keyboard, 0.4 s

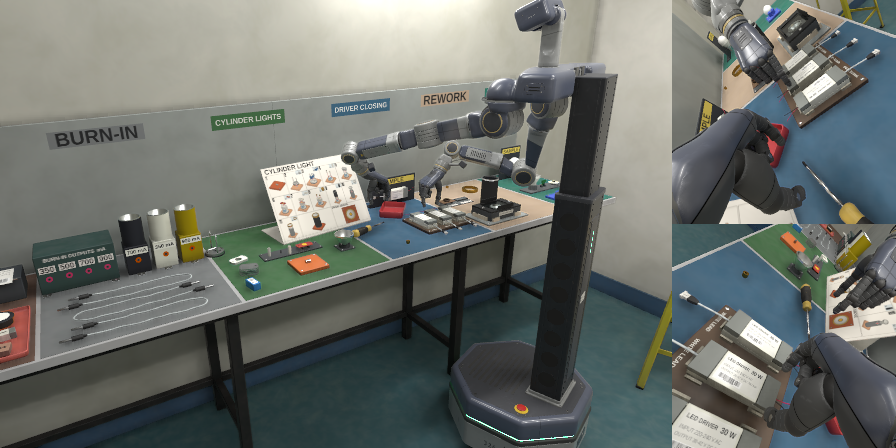R 375 660 1940, 0 100 -1, -87 -1 -48, 32, tips 15 14 124, 15 79 125, 6 44 74, -10 40 66, -22 40 59. L 154 617 1871, 2 100 2, -87 3 -48, 37, tips 15 -11 124, 15 -83 125, 7 -44 74, -10 -40 66, -21 -39 60. Base. Camera 733, -1 36 93, 100 3 0

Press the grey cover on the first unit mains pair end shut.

R> r28 w4 k9 q6 j8 z6 thumb 0 -4 0 index 0 3 0 little 1 -1 1 L> x1
